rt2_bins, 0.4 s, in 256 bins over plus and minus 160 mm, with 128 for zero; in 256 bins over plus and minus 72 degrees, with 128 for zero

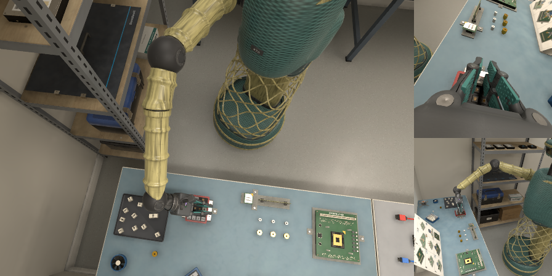R 828 224 65, -40 65 -64, 86 52 0, 14. Base. Camera 874 268 1109, -26 -21 -94, -62 78 0

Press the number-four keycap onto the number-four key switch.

0 128 128 119 128 128 128 255 128 128 128
